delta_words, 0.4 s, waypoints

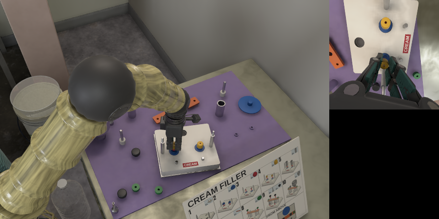R 36 1035 700, 0 100 0, -10 0 -100, 18. Base. Camera 1132, 0 77 64, 100 0 0

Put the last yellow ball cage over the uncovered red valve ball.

R right 1 down 10 close 18 B500500500
